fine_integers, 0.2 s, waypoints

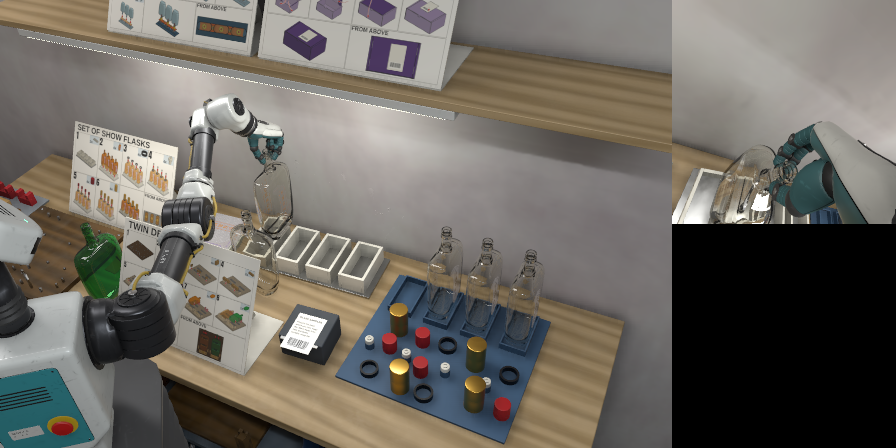R 679 -461 339, -1 0 -100, 58 -82 0, 16, tips 16 31 124, 24 63 125, 5 62 125, -10 42 56, -22 41 51. Base. Camera -797 -424 1328, 76 -10 -65, -20 -98 -8
67940,-46123,33930,-29934,-9510,87,1643,1565,3107,12397,2411,6281,12485,545,6219,12489,-1047,4219,5604,-2193,4142,5068,0,0,0

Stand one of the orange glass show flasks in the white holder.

68884,-43651,34146,-29859,-9614,-30,140,1832,5705,11342,2175,4994,12050,515,4947,11895,-1069,4241,5579,-2152,4141,5061,7,1,4
